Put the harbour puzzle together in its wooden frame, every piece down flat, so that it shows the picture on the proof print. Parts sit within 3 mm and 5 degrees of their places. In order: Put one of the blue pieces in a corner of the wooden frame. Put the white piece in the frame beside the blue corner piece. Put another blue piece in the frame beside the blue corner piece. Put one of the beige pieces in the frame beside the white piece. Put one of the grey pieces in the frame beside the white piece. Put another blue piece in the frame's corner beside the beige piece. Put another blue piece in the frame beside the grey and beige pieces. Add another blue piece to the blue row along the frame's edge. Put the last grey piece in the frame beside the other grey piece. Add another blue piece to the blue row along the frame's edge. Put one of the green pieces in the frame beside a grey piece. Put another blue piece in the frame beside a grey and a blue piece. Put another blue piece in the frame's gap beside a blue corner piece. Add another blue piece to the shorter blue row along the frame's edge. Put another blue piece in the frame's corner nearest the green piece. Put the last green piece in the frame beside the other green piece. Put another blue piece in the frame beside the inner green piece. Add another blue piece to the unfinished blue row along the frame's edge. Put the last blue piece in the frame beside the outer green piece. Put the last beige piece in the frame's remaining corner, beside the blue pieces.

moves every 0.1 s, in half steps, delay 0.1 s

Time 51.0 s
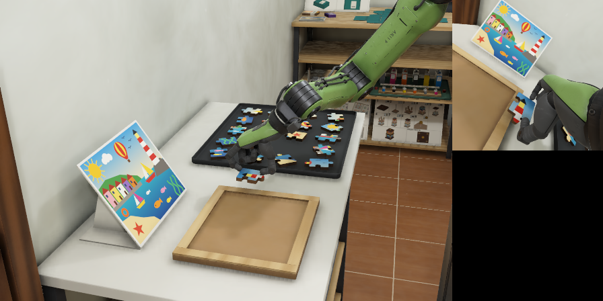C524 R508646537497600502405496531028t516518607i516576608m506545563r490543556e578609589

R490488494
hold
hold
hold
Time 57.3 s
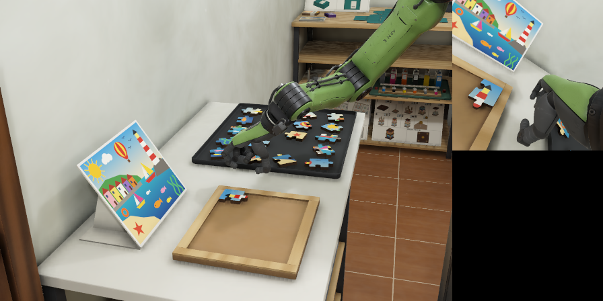C524 R507650552497600503411496545030t516516607i516578608m506543574r490540566e581608597

B500500437
R501500503500502500500 B500500431
B500500426
B500500423
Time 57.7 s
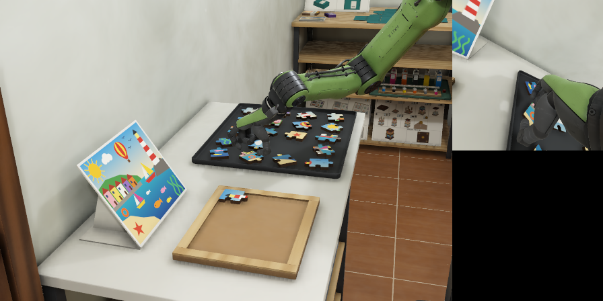C524 R510650579498600503420496560030t516516607i516578608m506543574r490540566e590608609

B500500422
B500500421
B500500421
B500500423
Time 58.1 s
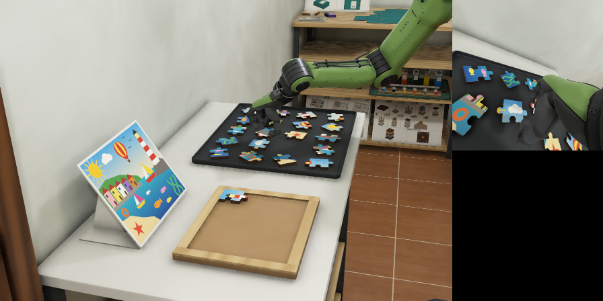C524 R525650618499600503439497579030t516516607i516578608m506543574r490540566e613608627

B500500427
B500500431
B500500437
B500500444
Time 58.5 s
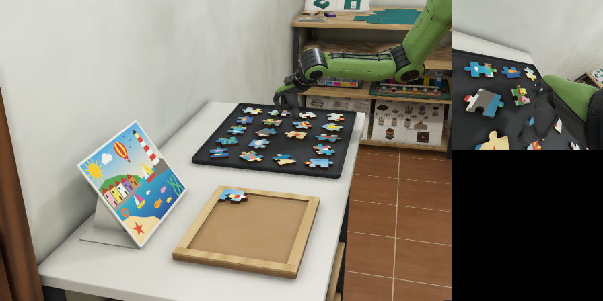C524 R543650644499600504456497590030t516516607i516578608m506543574r490540566e627608635

B500500452
R498498499 B500500460
B500500469
R499500497 B500500480
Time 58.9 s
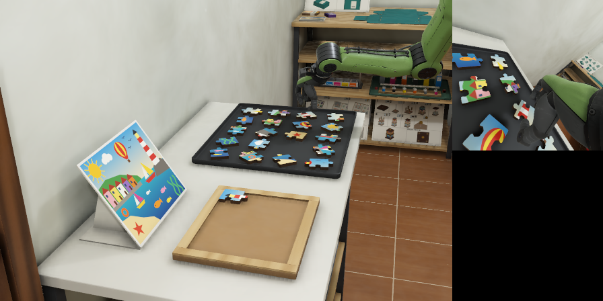C524 R560650662500600504471497596030t516516607i516578608m506543574r490540566e643608639

B500500490
R498498499500498500500
R498498499
hold
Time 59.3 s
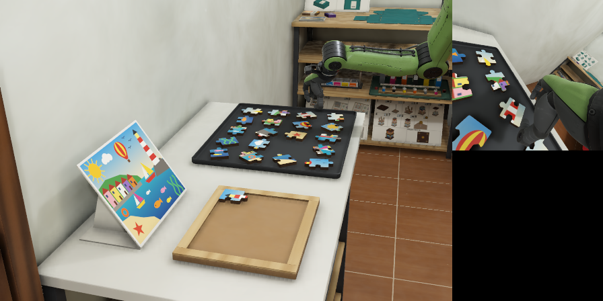C524 R564650665500600504473497596030t516516607i516578608m506543574r490540566e645608640

hold
R491516494496498500500t499498502i499502503
R485532490494498500500
R489534491494498500500
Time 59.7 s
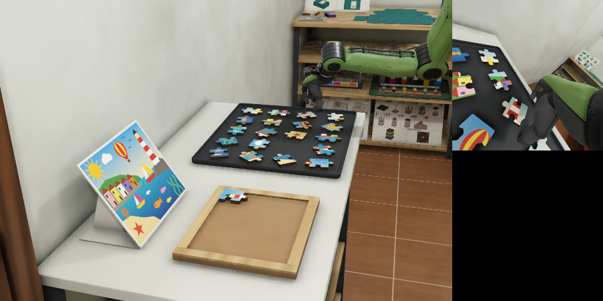C524 R562652664500600502472499596032t515515608i516580609m506543574r490540566e645608639

R495526496496500500500
R500516500t500499500
R502510501
hold
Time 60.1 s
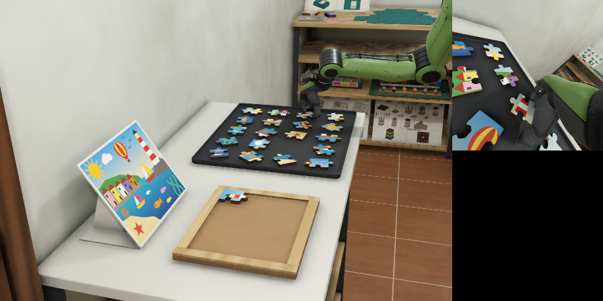C524 R561657663500600499472501596034t515513609i515580611m506543574r490540566e643610636

hold
R500500500
hold
Rt501504497i501496497
Rt501506497i501495497
hold
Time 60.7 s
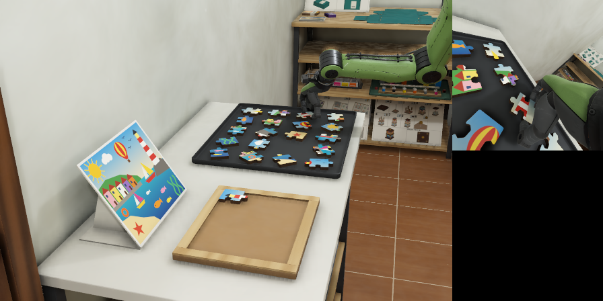C524 R561658663500600499472501596031t516515608i516578609m506543574r490540566e643610636

Rt501505499i501497499
Rt500501499i500498499
Rt500504499i501495498m500500498r500500499
Rt500507499i501492498m500500497r500500497
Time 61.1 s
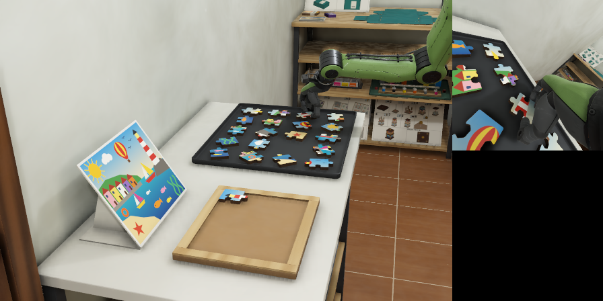C524 R561658663500600499472501596027t516518607i516576608m506543574r490540566e643610636

Rt500508498i501491497m500500497
Rm500500497r500500497
Rt500509498m500500497r500500497
Rm500500497
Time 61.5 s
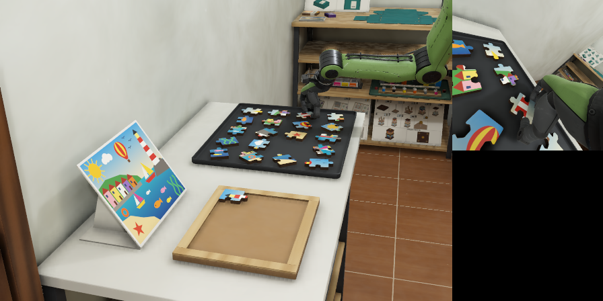C524 R561658663500600499472501596027t517518607i516577608m506543570r490540562e643610636

Ri501491498m500500497r500500497
hold
R500498500m500500497r500501497
R503494499
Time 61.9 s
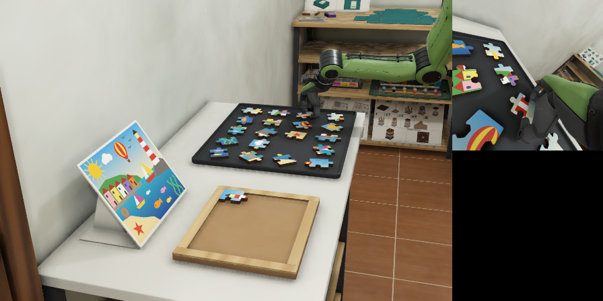C524 R561658663500600499472501596027t516518607i516577608m506543567r490540559e643610636

R503488499502500501500
R503478499503500499500m500501498r500501499
R503470497503500499500
R513466484503500499500
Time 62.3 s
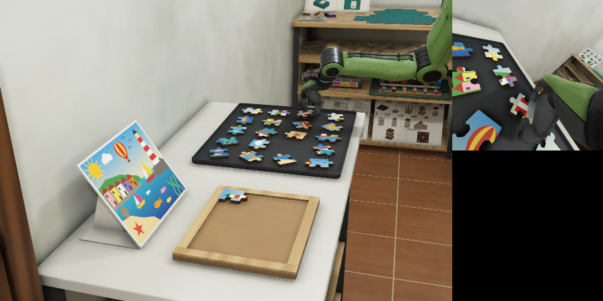C524 R562655663500600500472500596027t516518607i516576608m506543565r490541557e644610637

R525466471m500501499r500501499
R528472468
R527482472501500498500
R514492482
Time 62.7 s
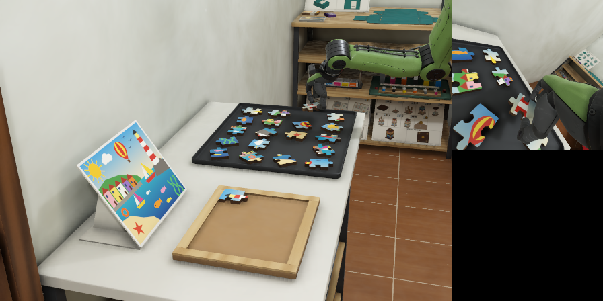C524 R567648657500600501472499596028t516518607i516576608m506545563r490543556e648609638

hold
hold
hold
R500500500500500500500
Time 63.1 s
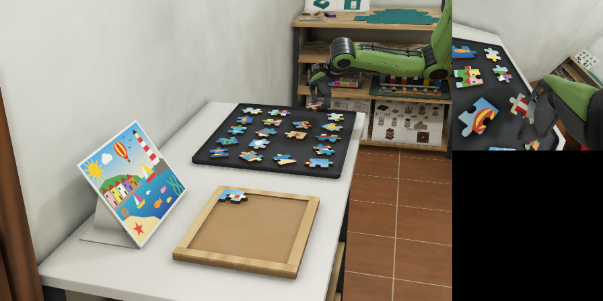C524 R568647656501600501472499596028t516518607i516576608m506545563r490543556e648609638

hold
B500500502
B500500508
B500500518
R499498497 B500500528
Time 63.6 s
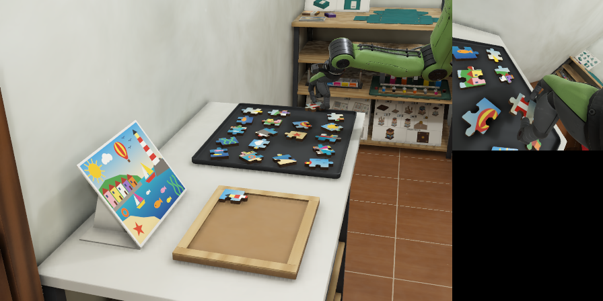C524 R566647654501600501471499596028t516518607i516576608m506545563r490543556e648609638

B500500538
B500500546
R498500499500498500500 B500500553
B500500560
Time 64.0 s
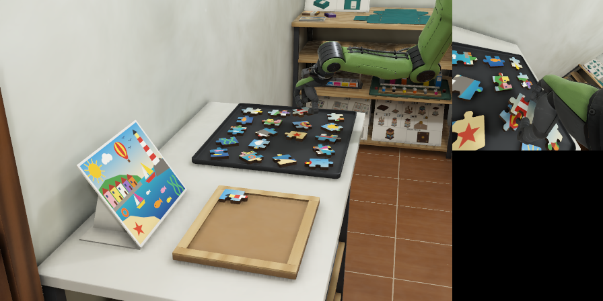C524 R551647639501600501457499590028t516518607i516576608m506545563r490543556e634609634

R499500497 B500500566
B500500572
B500500575
B500500578
